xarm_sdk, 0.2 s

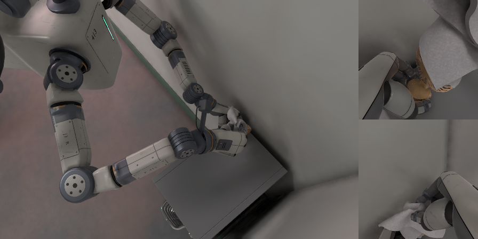R 533 -199 186, 22 67 -71, 95 -31 0, 0, tips 11 38 125, 16 55 126, 6 45 63, -11 43 56, -22 42 51. L 548 -165 15, 34 -69 -63, -92 -39 -7, 21, tips 17 -22 124, 15 -72 125, 6 -45 63, -10 -43 56, -22 -41 51. Camera 440 -467 855, -12 38 -92, 99 13 -7
right.set_servo_cartesian([532.9, -199.4, 186.1, -180.0, -44.8, 71.7])
right.set_gripper_position(0)
right.move_thumb(11.0, 37.5, 124.7)
right.move_index(16.3, 54.5, 126.4)
right.move_middle(6.2, 44.8, 62.8)
right.move_ring(-10.5, 42.9, 55.8)
right.move_little(-22.0, 42.0, 50.8)
left.set_servo_cartesian([548.0, -165.1, 15.1, -173.5, -50.3, -72.1])
left.set_gripper_position(188)
left.move_thumb(16.8, -22.0, 124.4)
left.move_index(15.0, -71.6, 125.2)
left.move_middle(6.4, -44.9, 62.8)
left.move_ring(-10.5, -42.6, 55.8)
left.move_little(-21.9, -41.5, 51.2)

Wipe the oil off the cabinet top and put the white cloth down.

right.set_servo_cartesian([533.1, -199.5, 186.0, -180.0, -44.8, 71.7])
right.move_thumb(20.1, 78.3, 102.8)
right.move_index(25.1, 12.8, 100.5)
right.move_middle(6.2, 44.6, 62.5)
right.move_ring(-10.7, 43.2, 55.6)
right.move_little(-21.6, 42.0, 50.8)
left.set_servo_cartesian([548.1, -165.0, 13.2, -173.9, -50.1, -71.8])
left.set_gripper_position(57)
left.move_thumb(19.1, -55.8, 112.5)
left.move_index(19.7, -38.8, 113.2)
left.move_middle(6.4, -44.9, 62.7)
left.move_ring(-10.7, -42.8, 55.4)
left.move_little(-21.1, -40.6, 52.0)
